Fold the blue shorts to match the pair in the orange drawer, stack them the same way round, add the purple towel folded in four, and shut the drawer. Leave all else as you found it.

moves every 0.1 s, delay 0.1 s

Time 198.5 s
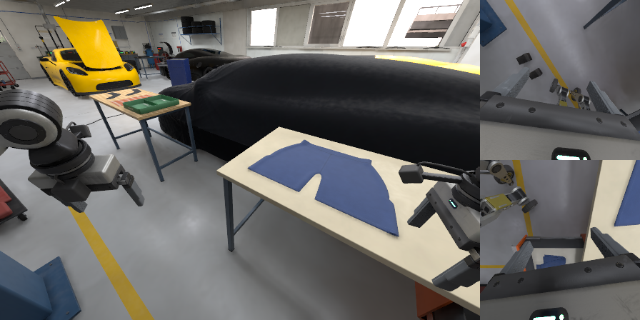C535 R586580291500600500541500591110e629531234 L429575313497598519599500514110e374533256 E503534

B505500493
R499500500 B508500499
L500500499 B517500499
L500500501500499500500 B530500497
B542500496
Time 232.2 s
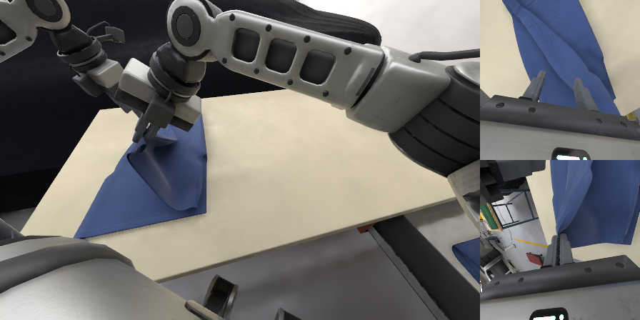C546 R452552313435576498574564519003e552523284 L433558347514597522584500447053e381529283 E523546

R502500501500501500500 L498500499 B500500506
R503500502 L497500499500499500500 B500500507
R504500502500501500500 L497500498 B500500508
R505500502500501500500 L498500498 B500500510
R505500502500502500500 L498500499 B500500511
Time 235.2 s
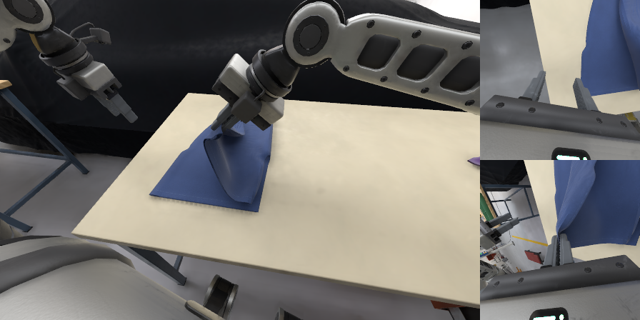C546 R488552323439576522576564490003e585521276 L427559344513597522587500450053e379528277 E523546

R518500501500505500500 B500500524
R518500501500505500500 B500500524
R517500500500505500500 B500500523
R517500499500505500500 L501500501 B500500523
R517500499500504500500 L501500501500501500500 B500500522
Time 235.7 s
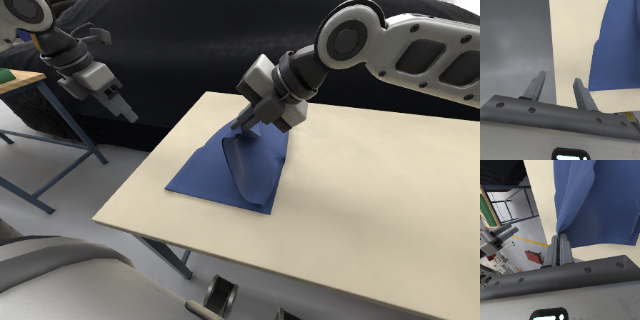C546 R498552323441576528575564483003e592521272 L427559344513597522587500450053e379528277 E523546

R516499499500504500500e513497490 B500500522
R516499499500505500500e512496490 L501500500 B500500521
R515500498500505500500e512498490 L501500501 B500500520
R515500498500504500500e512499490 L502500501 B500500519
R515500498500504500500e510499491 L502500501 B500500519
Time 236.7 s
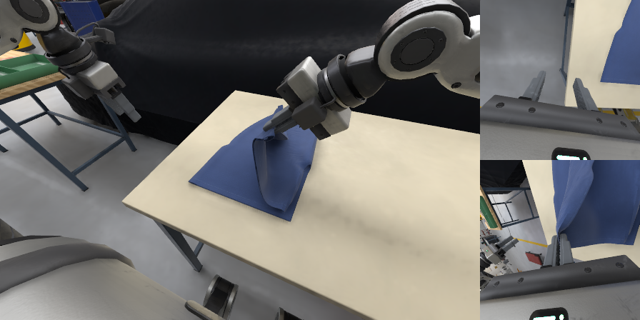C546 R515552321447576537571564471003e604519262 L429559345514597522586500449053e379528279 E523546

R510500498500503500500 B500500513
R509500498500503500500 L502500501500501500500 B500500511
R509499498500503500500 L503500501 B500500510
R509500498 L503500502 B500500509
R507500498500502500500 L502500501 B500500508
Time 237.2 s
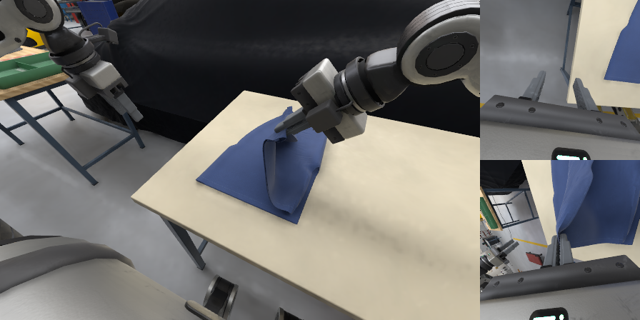C546 R520552320448576540569564467003e608519258 L430559346514597522585500448053e380528280 E523546

R506500498500502500500 L502500501500501500500 B500500506
R506499498500502500500 L503500501 B500500505
R505500499 L503500502 B500500504
R503500499500501500500 L502500502
R502500499 L502500501500501500500
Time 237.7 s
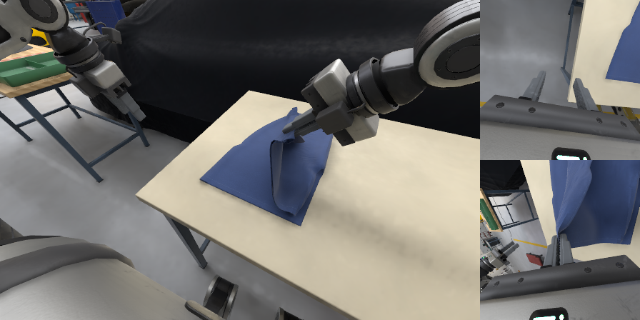C546 R524552319450576541568564465003e610519256 L432559347514597522585500447053e380529282 E523546

R502500499 L503500501
R502500500
R501500500
hold
hold
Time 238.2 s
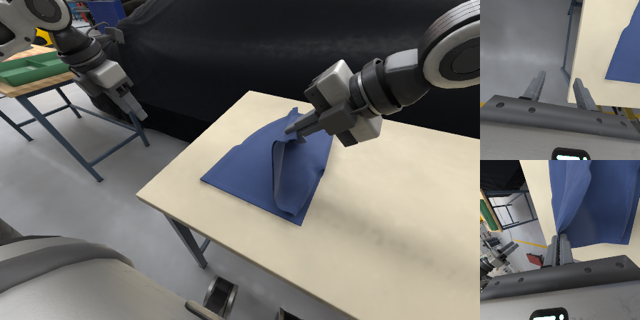C546 R524552319450576542568564465003e610520255 L432559347514597522584500447053e381529283 E523546

hold
E488499
E465495
E441491
E433489
E447491
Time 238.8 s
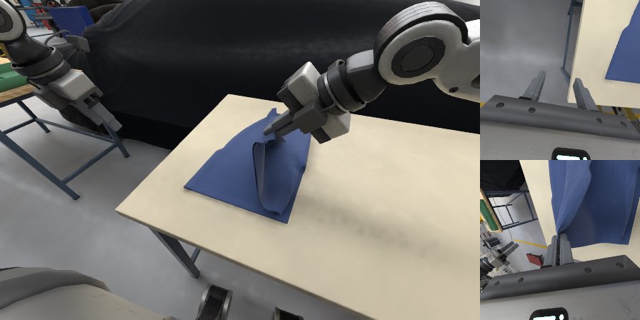C545 R510553321444576533573564476003e605520271 L415559335511597524592500460053e374529263 E514544

hold
hold
hold
hold
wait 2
R494503499499500497500
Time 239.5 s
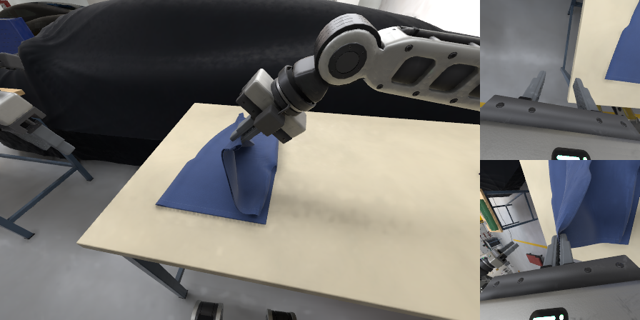C543 R497553322440576525576564486003e598521286 L401560322507597525597500474053e370530245 E506543

R487507497498499494500
R480512496497499491500
R477515495496499490500
R475517495496499489500
R476518495496498489500
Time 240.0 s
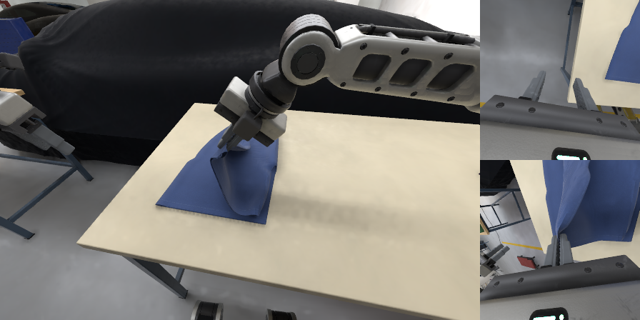C543 R489558320450584520583554485003e587518292 L401560322507597525597500474053e370530245 E506543

R476519495496498489500
R477520495496498489500
R478520495496499489500
R479521496496499490500
R479521496497500490500e461501503
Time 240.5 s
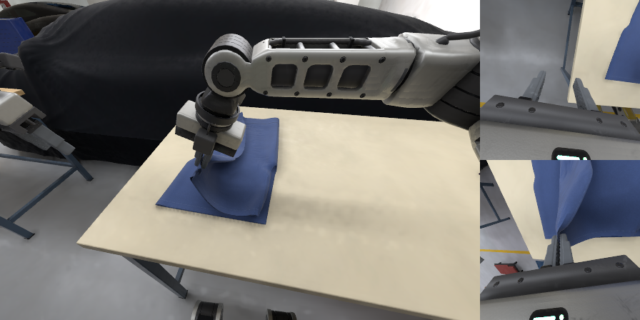C543 R476569317468594512593534484003e565517298 L401560322507597525597500474053e371530245 E506543

R479522496497500491500e461502501
R480523497497499491500
R481524497496499492500
R482524497496500492500
R483523497497500492500
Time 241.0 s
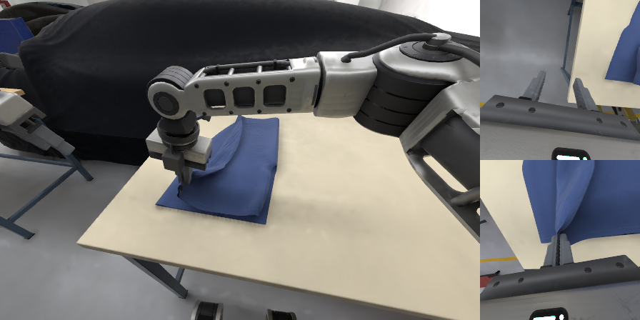C543 R465581316485599505597516483003e544520299 L401560321507597525597500474053e371530245 E506543

R486519498498500493500
R491513499499500496500
R496507500
R499502500
hold
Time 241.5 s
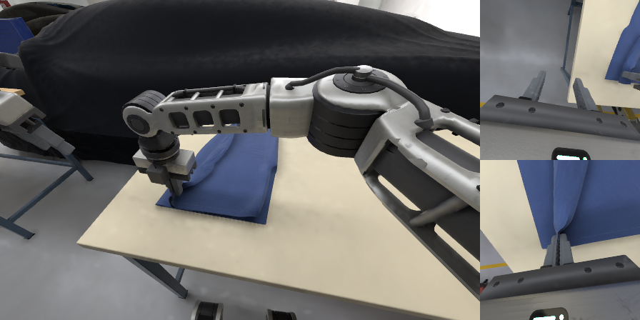C543 R459590315494600501598506483003e532525297 L401560322507597525597500474053e371530245 E506543

R500500500499500499500
R500500500
hold
R500500500500500500515
R501501500
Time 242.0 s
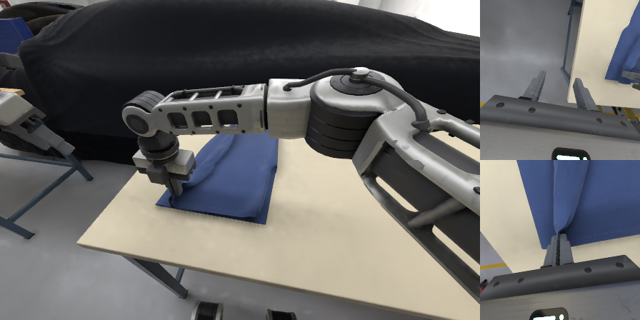C543 R459590315495600501598505483003e531526296 L401560322507597525597500474053e370530245 E506543

R502502500500500500513
R500502501500500501500
R495502502501500503500
R486501506501500505500
R478500510501500508500
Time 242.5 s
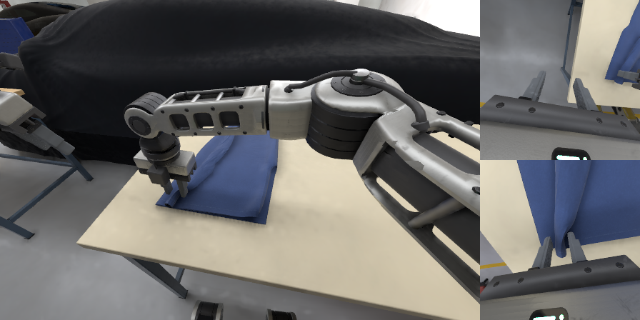C543 R459591315493600501598507483030e532526297 L401560322507597525597500474053e370530245 E506543

R474500512502499510500
R476500512502499510500e493529498 Le499500500
R485500511502501507500e498535498
R495501507501502503500e498517499
Re499502500
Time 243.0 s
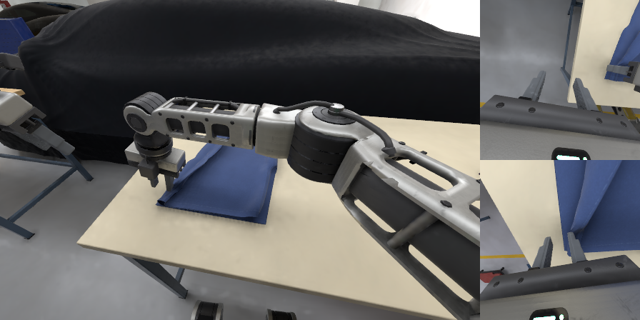C543 R447591321478598504596522484030e528537295 L401560322507597525597500474053e371530245 E506543

hold
hold
hold
hold
R500500501
hold
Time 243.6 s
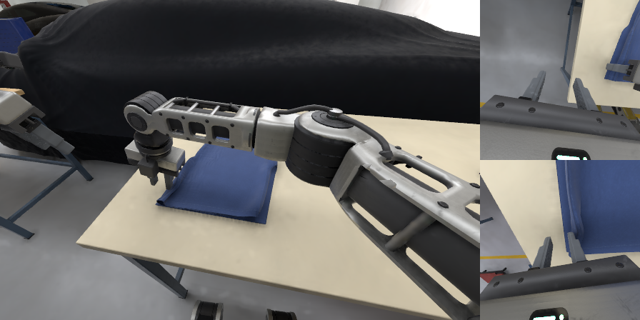C543 R447591321478597504596523483030e527537295 L401559322507597525597500474053e370530245 E506543

hold
hold
R500499500500500501500
R499491501500500505500
R498482503501500508500
R501470504504499509500
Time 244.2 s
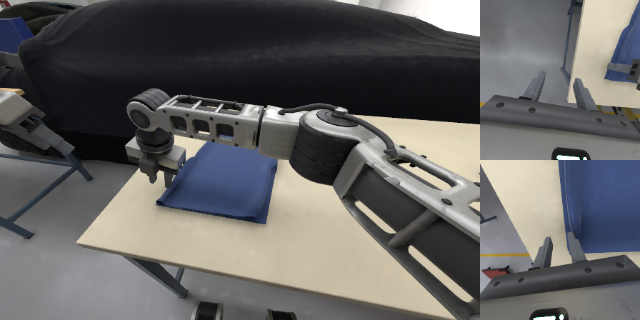C543 R447588322473596505595527483030e529537296 L401559322507597525597500474053e371530245 E506543

R507462504506498508504
R522464505506497503500
R536471507506497498505
R543476508505498496500e537483505
R545479507505498496500e538484503
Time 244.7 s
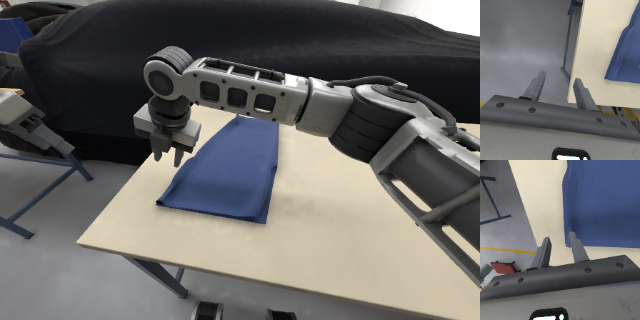C543 R458571325467593514593535490035e543531300 L401559322507597525597500474053e370530245 E506543

R546482507505498497500e539488501
R547484508504498497503e541490498
R548485508504498497500e540493496
R548487507504498497500e539496494
R548490507504498497500e540496491
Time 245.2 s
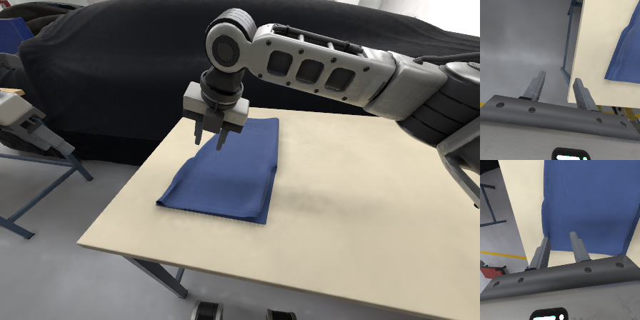C543 R483561329471593521595530497038e565525300 L401560322507597525597500474053e370530245 E506543

R548493508505498497504
R549496508505498496500
R550498507506498495503
R550500506506497494500
R550500505506497494500
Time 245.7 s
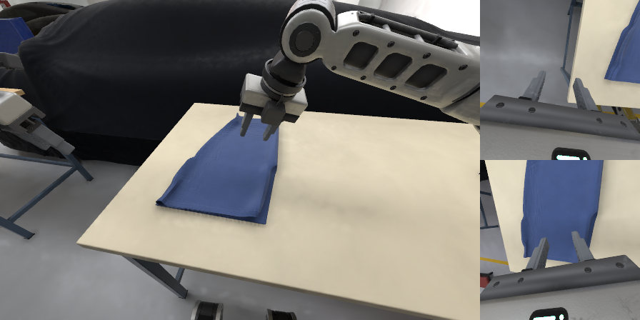C543 R510558333477593530597523504045e587524293 L401560322507597525597500474053e370530245 E506543

R550500505506497494500
R550500504506497495505e534500475
R550500504506497495500
R551499504506497495500
R550500503505498495500
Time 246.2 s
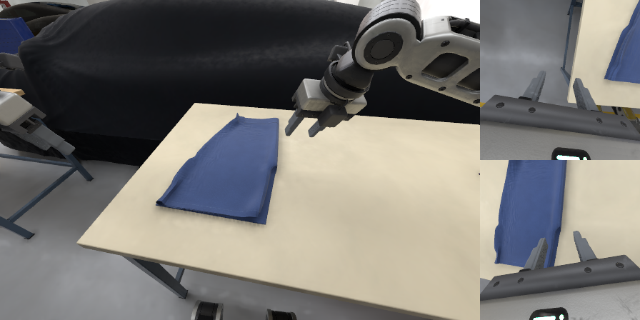C543 R538559335484591539598513512050e606525280 L401560322507597525597500474053e370530245 E506543

R550500503505498495504
R550499503505497495500
R548499503505497495500
R538500502504498496500
R526500501503499497500e509499483
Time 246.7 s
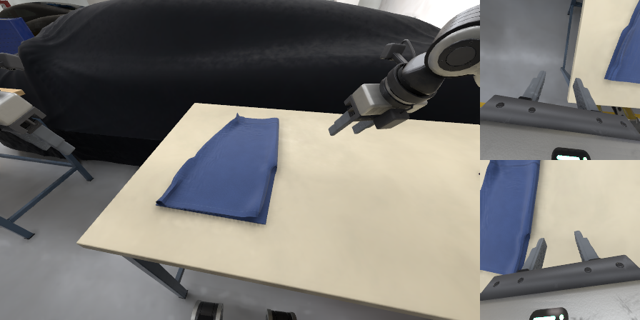C543 R564558337489588547598503518054e619529264 L401560322507597525597500474053e370530245 E506543

R514500501
hold
hold
hold
B501500499
B509500496
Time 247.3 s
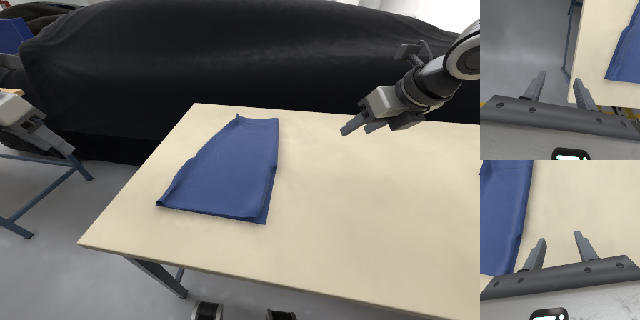C543 R569558337491587549598500518054e622529259 L401560322507597525597500474053e370530245 E506543

B523500491
B532500487
B529500488
B515500493
hold
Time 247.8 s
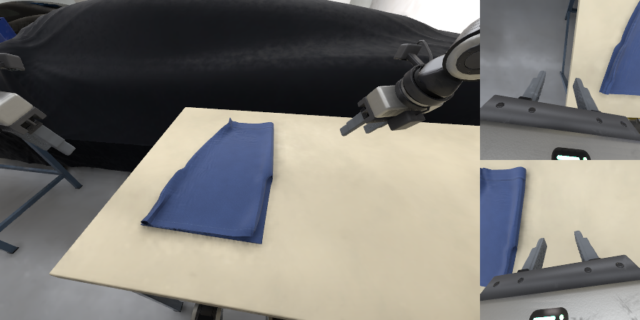C543 R569559337491587548598501518054e622529258 L401560321507597525597500474053e370530243 E506543

hold
hold
hold
hold
R496500504 L509500508501501499500
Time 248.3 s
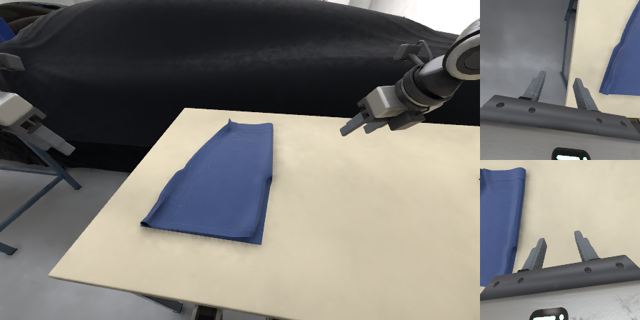C543 R569558337491587549598500518054e622529259 L401560322507597525597500474053e370530245 E506543

R491500510501499501500 L520500517502502499500
R487501516502498501500 L530501526504503498500
R484501518502498501500 L536501531505503498500
R482501519502498501500 L539501534505504498500
R482501520502498501500 L540501535505504497500
